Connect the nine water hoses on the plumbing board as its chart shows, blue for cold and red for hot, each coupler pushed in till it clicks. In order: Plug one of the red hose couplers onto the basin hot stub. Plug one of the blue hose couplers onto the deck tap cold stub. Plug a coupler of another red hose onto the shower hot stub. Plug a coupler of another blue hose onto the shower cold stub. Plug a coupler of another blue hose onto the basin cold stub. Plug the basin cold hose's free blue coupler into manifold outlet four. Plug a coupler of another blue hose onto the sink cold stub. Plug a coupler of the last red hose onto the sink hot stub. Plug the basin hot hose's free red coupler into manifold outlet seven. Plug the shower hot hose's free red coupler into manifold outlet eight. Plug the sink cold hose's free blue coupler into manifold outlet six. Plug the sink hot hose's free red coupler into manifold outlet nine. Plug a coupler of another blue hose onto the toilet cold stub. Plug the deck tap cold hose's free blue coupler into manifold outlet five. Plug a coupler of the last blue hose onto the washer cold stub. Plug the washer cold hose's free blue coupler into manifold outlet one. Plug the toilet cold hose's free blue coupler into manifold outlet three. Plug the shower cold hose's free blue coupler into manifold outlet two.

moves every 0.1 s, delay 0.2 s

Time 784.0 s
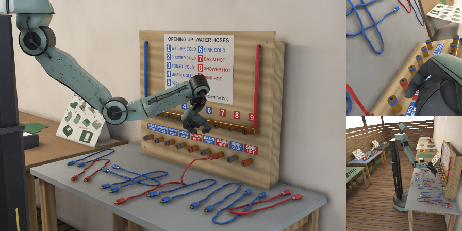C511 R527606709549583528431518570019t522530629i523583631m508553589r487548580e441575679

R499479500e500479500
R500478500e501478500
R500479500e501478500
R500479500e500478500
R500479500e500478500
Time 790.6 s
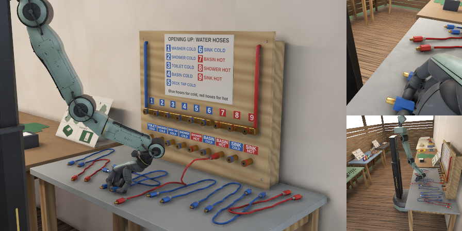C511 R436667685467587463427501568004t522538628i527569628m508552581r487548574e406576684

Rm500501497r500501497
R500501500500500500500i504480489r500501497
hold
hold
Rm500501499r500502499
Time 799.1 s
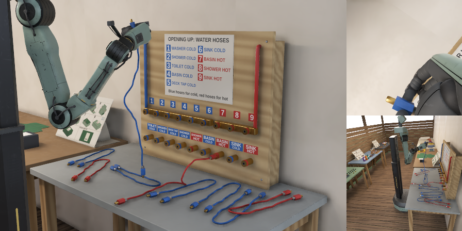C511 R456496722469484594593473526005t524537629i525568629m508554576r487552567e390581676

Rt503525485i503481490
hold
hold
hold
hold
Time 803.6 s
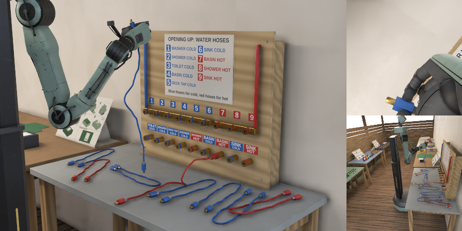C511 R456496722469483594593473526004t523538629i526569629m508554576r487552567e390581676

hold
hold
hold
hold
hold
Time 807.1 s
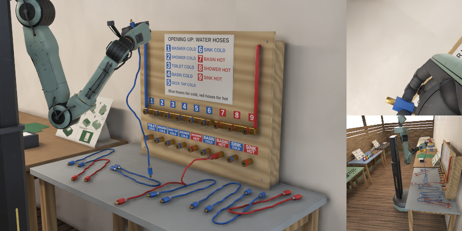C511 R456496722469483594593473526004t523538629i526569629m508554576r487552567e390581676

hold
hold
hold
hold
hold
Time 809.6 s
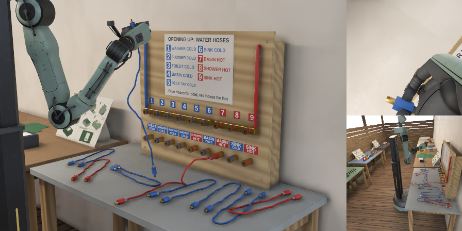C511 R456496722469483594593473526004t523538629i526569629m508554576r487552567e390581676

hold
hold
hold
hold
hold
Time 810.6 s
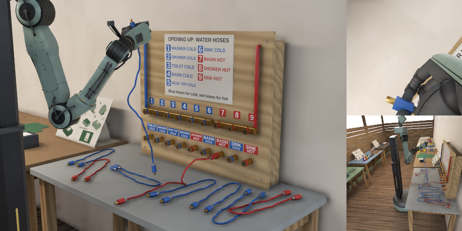C511 R456496722469483594593473526004t523538629i526569629m508554576r487552567e390581676

hold
hold
hold
hold
hold
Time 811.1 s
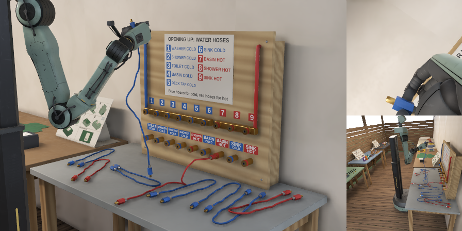C511 R456496722469483594593473526004t523538629i526569629m508554576r487552567e390581676

hold
hold
hold
hold
hold
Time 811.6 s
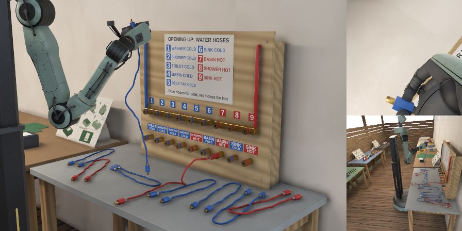C511 R456496722469483594593473526004t523538629i526569629m508554576r487552567e390581676

hold
hold
hold
hold
hold
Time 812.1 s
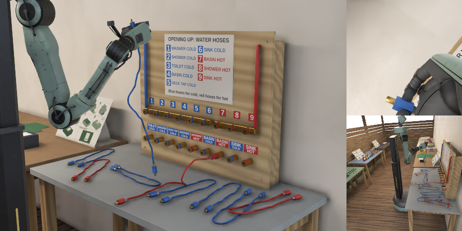C511 R456496722469483594593473526004t523538629i526569629m508554576r487552567e390581676

hold
hold
hold
hold
hold
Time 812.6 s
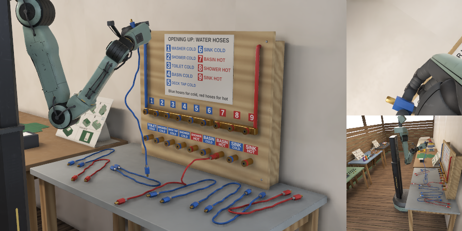C511 R456496722469483594593473526004t523538629i526569629m508554576r487552567e390581676

hold
hold
hold
hold
hold
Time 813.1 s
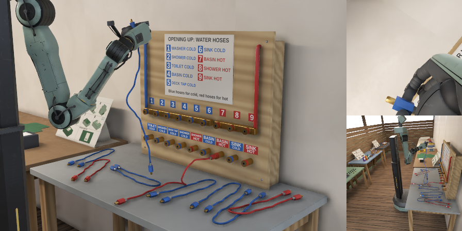C511 R456496722469483594593473526004t523538629i526569629m508554576r487552567e390581676

hold
hold
hold
hold
hold
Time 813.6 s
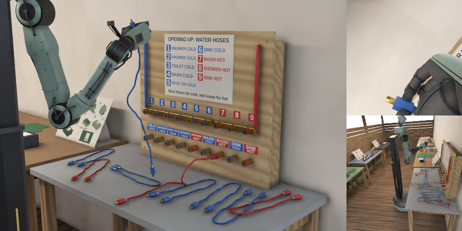C511 R456496722469483594593473526004t523538629i526569629m508554576r487552567e390581676

hold
hold
R492499490495490500500
R484498480489479500500
R481498473486473499500
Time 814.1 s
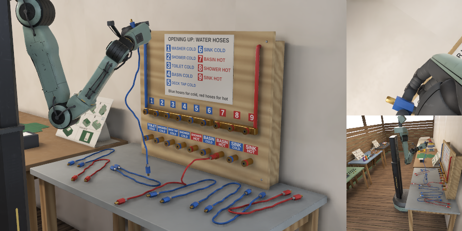C511 R455496722467484593592474528004t523538629i526569629m508554576r487552567e393580675

R479499470485471497500
R476500468486471494500
R472501465489472492500
R469505462496477490500
R468510459504483490500
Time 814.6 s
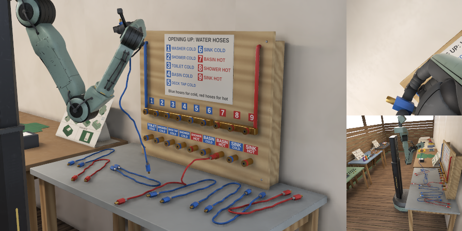C511 R442497705427507568566482573004t523538629i526569629m508554576r487552567e416569663

R471521463511494490500
R477532471515503490500
R489541490511511490500
R501546510505517489500t503525485
R511545523497517489500
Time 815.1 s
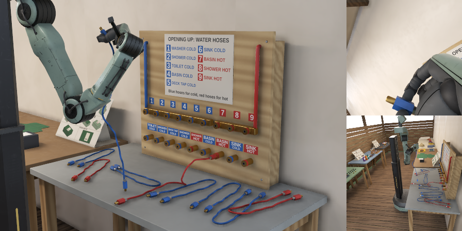C511 R428509686421513560552460576004t524538629i526569629m508554576r487552567e401576662

R517542530489516489500
R520538533484513491500
R521536533482511494500
R521534535480509496500
R521532538479508499500
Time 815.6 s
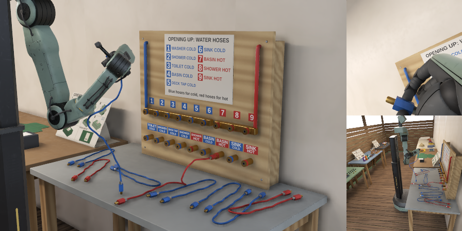C511 R436533702445536576564460565004t523538629i526569629m508554576r487552567e390581670

R522531539478509502500
R522531538477510505500
R521530536478512507500
R520529535479514507500
R518529533481518507500
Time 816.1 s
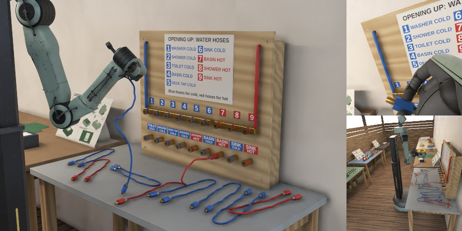C511 R448552721453562563575490566004t523538629i526569629m508554576r487552567e392581677

R516530531483521507500
R515533530485524506500
R514536528489528504500
R512539526492530503500
R510542523494531502500
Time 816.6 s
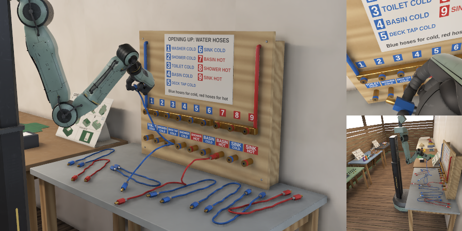C511 R458570739464575556592519534004t522538629i526569629m508554576r487552567e385582685

R509546520494531501500
R507549516495531501500
R505551514496530501500
R503553512497529501500
R503554511498526501500
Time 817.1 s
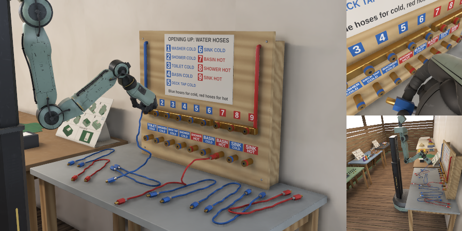C511 R464596749492580559594525478004t522538629i526569629m508554576r487552567e369584684

R504554511499523501500
R507552514499521502500
R512549518499518502500
R517545521499514501500
R520538524500510500500
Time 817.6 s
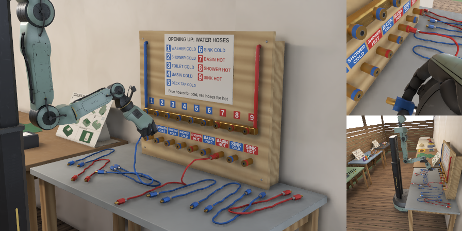C511 R468625756514583554575527439004t522538629i526569629m508554576r487552567e371584686

R522529526500506500500
R521518524500503500500
R518509519
R511503510
hold
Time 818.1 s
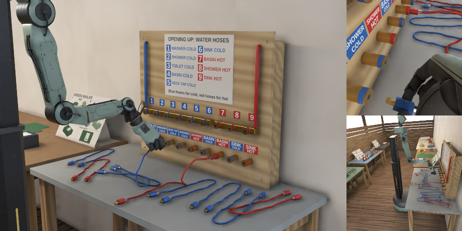C511 R479642768521583551566527430004t522538629i526569629m508554576r487552567e383581699

hold
Rt505520488i502485492m500500499r499500499
Rt504516491i501488495m500501498r499501498
Rt504512494i501492498
hold
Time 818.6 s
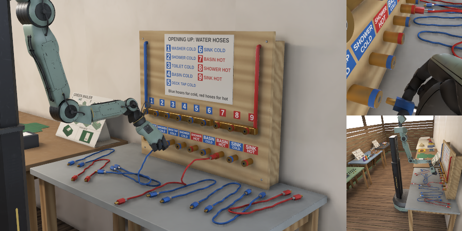C511 R480642770521583552566527430004t522538629i525569629m508554575r486552567e384581700

Ri501492496m500499501r500499501
hold
hold
hold
hold
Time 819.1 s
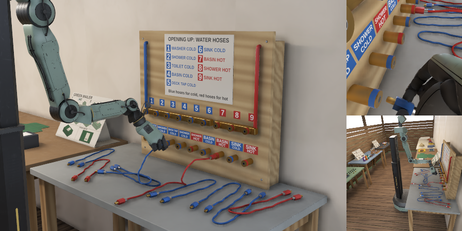C511 R480642770521583552566527430005t524538628i524570630m508554575r486552567e384581700

hold
hold
Rt502511495i502490496m500500501
hold
hold
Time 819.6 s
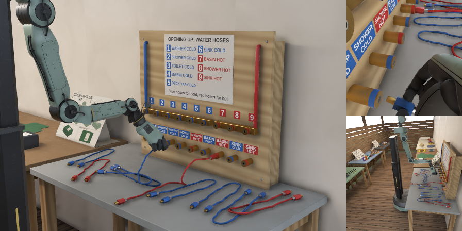C511 R481642770521583552566527430005t524538628i524570630m508554575r486552567e384581700

hold
hold
hold
hold
hold
hold
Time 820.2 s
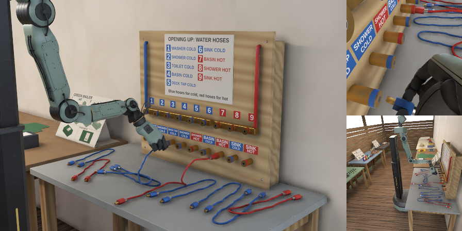C511 R481642770521583552566527430005t524538628i525570630m508554576r486552567e384581700

Rt501511496i502490495
hold
hold
hold
hold
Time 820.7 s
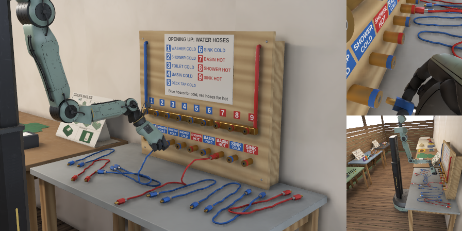C511 R481642770521583552566527430005t523538629i526570630m508554576r486552567e384581700

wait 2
R500501500
R501502502
R503503503
R504504504
R504503504
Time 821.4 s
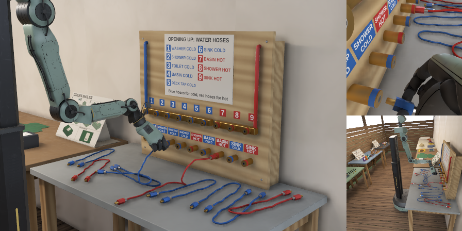C511 R481643770521583552566527430005t522538629i526570630m508554576r486552567e385581700

R503501503
R503500502
R502500502499501501500
R502499502497500503500
R502497503494499506500i501490494
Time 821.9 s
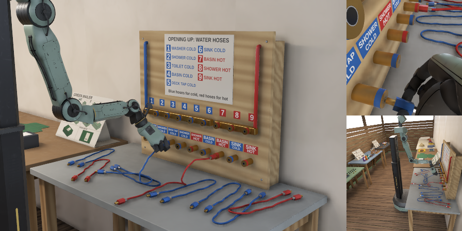C511 R483644772521583551566527430005t522538629i526570630m508554576r486552567e387580703

R502494503491500509500
R502494503490500510500t503513494i501488493
R502494504492500508500t503516493i502486493
R502496504495500505500t504518491i503484491
Rt504521490i503482490
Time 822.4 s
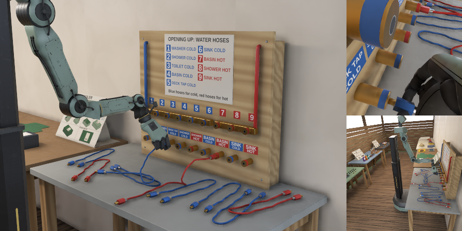C511 R483643773509591540562526426005t522538629i525569629m508554576r486552567e395576710

R501498503t504522488i503480488
Rt505523488
Rt504523488i503479487
R503498505500498499500
R505498508
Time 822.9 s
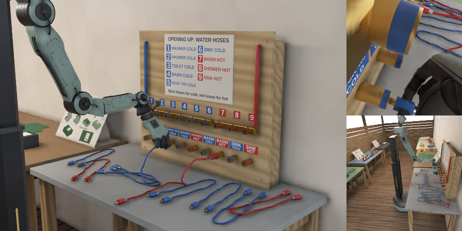C511 R483642773507593537561525425004t522539629i525569629m508554576r486552567e396575712

R506497510
R506497511
R506497512501499500500
R507496514t504523487i504479488
hold
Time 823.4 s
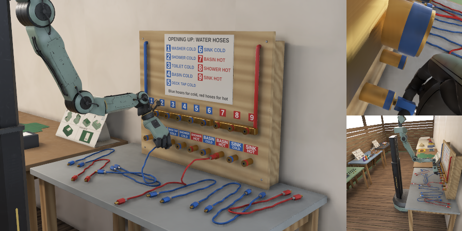C511 R484642774506593537562525426003t521539628i525570629m508554576r486552567e398574713

hold
R504497510
hold
Rt504516491i503483491
R502499506t501506498i501493498
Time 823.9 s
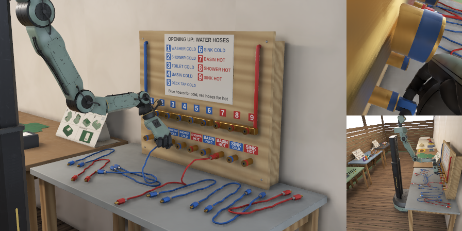C511 R485642775506593537562526426003t520540628i524571629m508554576r486552567e398573714

R501500503t500499500i499499500
R501500502i498500499
R500501501t501499500i500499499
R500500500t501499500i500499499
Rt500497500i499501500
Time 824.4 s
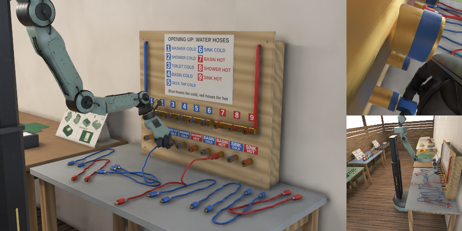C511 R485642775506592538563526426005t519539628i525573630m508554576r486552567e398574714

Rt501493502i498507500m500499504r500499504
R499498499t502489502i497511500m500499507r501497507
R496489493t502494500i498509500m500500507r501497508
R492479485500497500500i500504500m500500507r500498507
R487479479500487499500t501501499m500500506r500500505
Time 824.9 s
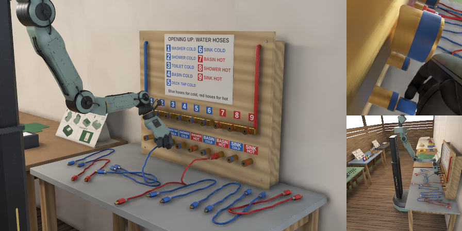C511 R484640774506592538563526427020t521528630i523583630m508553582r487549574e397574712

R483483476500476499500m500499505r500500504
R479490476500470499500
R476496480500468499500m500500502
R475501483500468498500
R475502486501468498500
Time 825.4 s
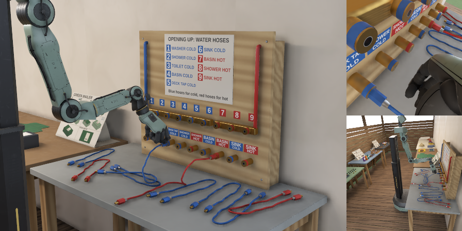C511 R476632763494593537585524454019t522529629i523584630m508552589r487548579e387580699

R475503488501469499500
R476503488501469499500
R477503489502469499500
R478504490502469499500
R478504491502469499500
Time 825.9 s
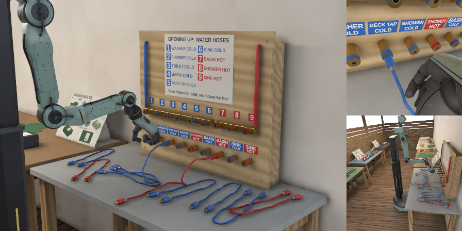C511 R460633755475593528596521517020t522529629i523584630m508553590r487548580e372584686

R478504491502469499500
R478504492502469500500
R478504492502468500500
R478504493502467500500
R478504493502468500500
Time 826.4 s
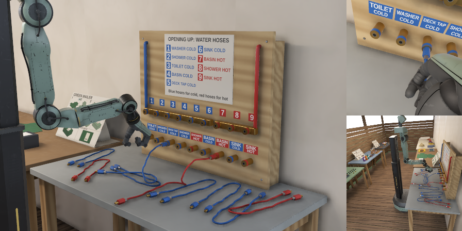C511 R447636750465593513570517569020t522529629i523584630m508553590r487548580e371584684

R477504493502468501500
R477504492502467501500
R477504492502467502500
R477504493501467502500
R476505493501467502500
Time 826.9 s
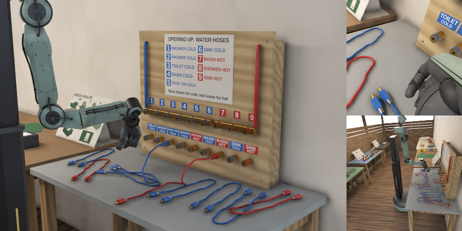C511 R435638745463593494517513598020t522529629i523584630m508553590r487548580e376583686

R475505492501467502500
R473506491501467501500
R472507491501468500500
R471508490502468499500
R469510489502468496500
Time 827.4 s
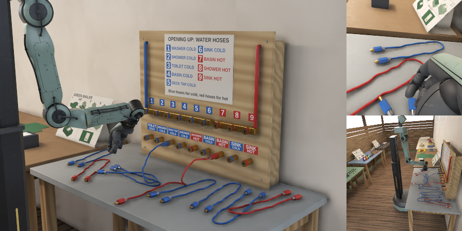C511 R421641739472593476457510590020t522529629i523584630m508553590r487548580e378583688

R468512488502469493500
R468515487501469493500
R471518487500471495500
R478521489498477499500
R487518492497485502500
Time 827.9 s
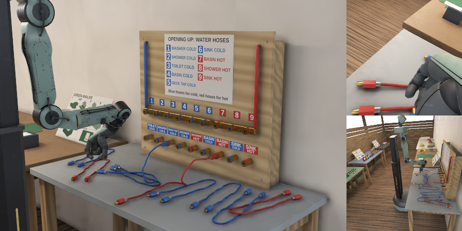C511 R405648732499595470415515551020t522529629i523584630m508553590r487548580e369584684

R495509496
R499502499500499501500
hold
hold
hold
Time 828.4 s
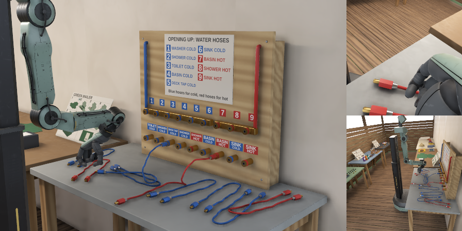C511 R402653730502595468409514538020t522529629i523584630m508553590r487548580e368584684

hold
R501500500
hold
hold
hold
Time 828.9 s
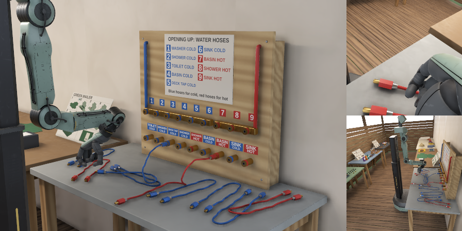C511 R402653730501595468409514538020t522529629i523584630m508553590r487548580e368584684

R499508491497496501500
R499517483494492501500
R499520482493490501500
R499518484494490502500
R499516488494490504500
R500515492494492505500
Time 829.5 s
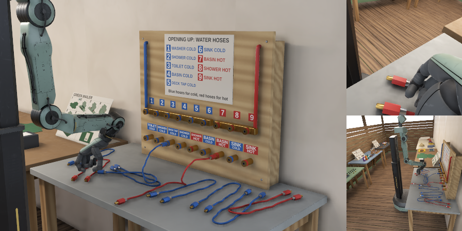C511 R402659724503592462405515528020t522529629i523584630m508553590r487548580e369584685

R500512497495495506500
R500508499496497506500
R500504500
hold
R500501499500500500500
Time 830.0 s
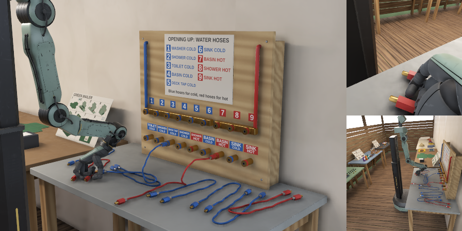C511 R402666720500588452401507514019t522529629i523584630m508553589r487548580e376583692

Ri499500501
hold
Rm499500502
hold
hold
